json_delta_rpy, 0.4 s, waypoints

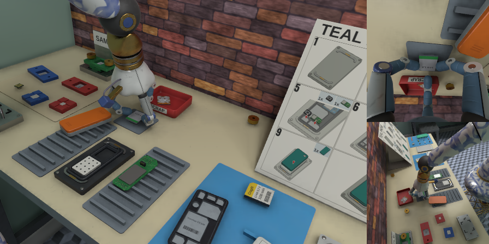R 586 36 12, 25 4 -97, 38 91 13, 32, tips 0 -27 133, 22 14 133, -18 10 132. Base. Camera 127 -359 407, 71 42 -57, 55 -83 7

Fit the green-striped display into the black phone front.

{"arm": {"position": {"x": 0.1, "y": 0.1, "z": 4.8}, "grip": 0.12, "thumb": {"thumb_x": 0.0, "thumb_y": 2.9, "thumb_z": -1.0}, "index": {"index_x": -2.0, "index_y": -2.7, "index_z": -1.3}, "middle": {"middle_x": 0.7, "middle_y": 0.0, "middle_z": -0.5}}, "base": {"forward": -0.1, "left": 0.1, "turn_left": 0.0}}
